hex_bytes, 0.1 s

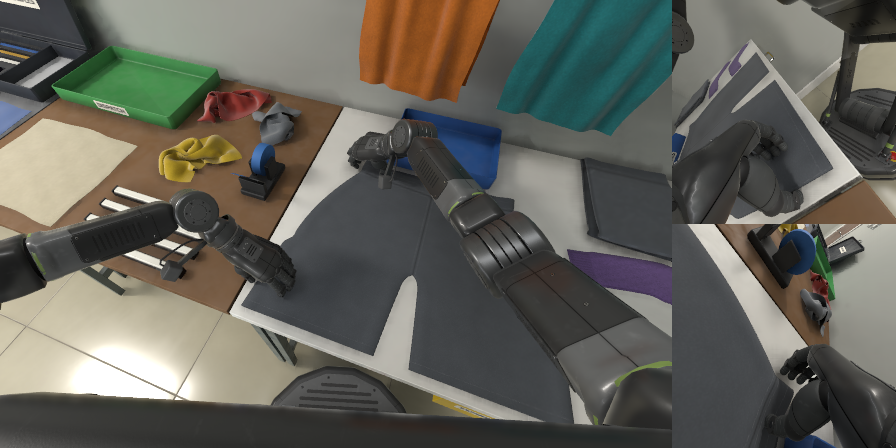R 90 617 591, 16 94 31, -89 0 46, 57, tips 15 11 124, 21 82 125, 4 83 125, -12 83 122, -28 86 109. L -146 618 258, 1 100 0, -93 1 38, 57, tips 15 -11 124, 21 -82 125, 4 -83 125, -12 -84 122, -27 -86 109. Base. Head 3 56. Camera 1433, 0 83 55, 100 0 0

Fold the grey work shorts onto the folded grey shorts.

8008008008008008006B57FE81E7FE7FE7E17FA8007E17FD8007EE8008067E87FD8008008008008008006AF7FD7E580080281D80680180F8018008128008068187FD800800800800800
